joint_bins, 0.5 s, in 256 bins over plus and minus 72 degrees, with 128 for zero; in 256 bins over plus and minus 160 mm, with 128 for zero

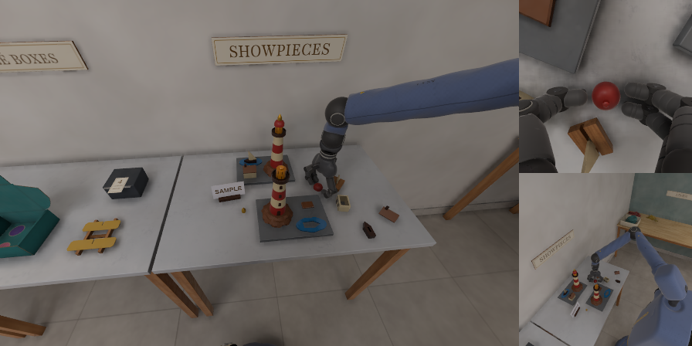R joints 106 37 -123 107 -64 5 129, 734 -224 2, 0 0 -100, 88 47 0, 47, tips 0 -36 158, 15 34 159, -15 34 160. Torso joints 631. Base. Camera 139 -1 651, 72 4 -69, 5 -100 0

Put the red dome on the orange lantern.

128 128 128 128 128 128 128 53 128 134 128 128 121 128 128 121 128 128 128 128 128
